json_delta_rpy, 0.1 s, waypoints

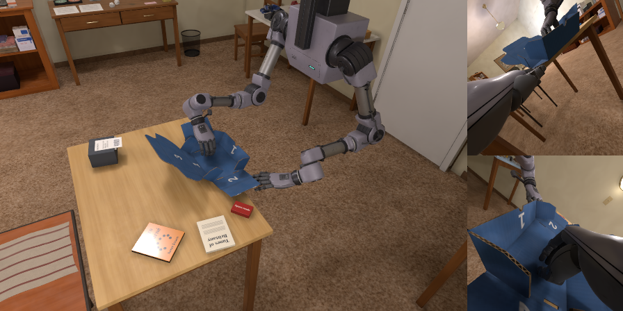R 512 -56 779, -1 15 -99, -5 99 15, 11, tips 15 34 124, 22 60 125, 5 60 125, -12 61 122, -31 61 109. L 363 223 704, 33 -21 -92, -78 49 -39, 29, tips 56 -104 74, 30 -143 97, 5 -152 103, -20 -144 98, -44 -122 85. Base. Camera 970 992 1702, -38 -67 -64, -88 47 2

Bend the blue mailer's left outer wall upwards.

{"right": {"position": {"x": -2.6, "y": 0.3, "z": -9.8}, "rotation": {"roll": 0.5, "pitch": 0.3, "yaw": 0.2}, "grip": 0.28, "thumb": {"thumb_x": -5.8, "thumb_y": -15.1, "thumb_z": 2.9}, "index": {"index_x": -0.4, "index_y": 0.2, "index_z": 0.0}, "middle": {"middle_x": 0.0, "middle_y": 0.2, "middle_z": 0.1}, "ring": {"ring_x": 0.2, "ring_y": 0.7, "ring_z": -0.1}, "little": {"little_x": 0.0, "little_y": -0.1, "little_z": 0.0}}, "left": {"position": {"x": 20.9, "y": 0.2, "z": 24.2}, "rotation": {"roll": 0.6, "pitch": 0.7, "yaw": -2.2}, "grip": 0.31, "thumb": {"thumb_x": -1.4, "thumb_y": -0.3, "thumb_z": 0.1}, "index": {"index_x": -0.1, "index_y": 0.1, "index_z": 0.1}, "middle": {"middle_x": 0.0, "middle_y": -1.7, "middle_z": -2.1}, "ring": {"ring_x": 0.3, "ring_y": -0.1, "ring_z": -0.1}, "little": {"little_x": -0.2, "little_y": 0.1, "little_z": 0.1}}, "base": {"forward": -0.1, "left": 0.0, "turn_left": 0.0}}
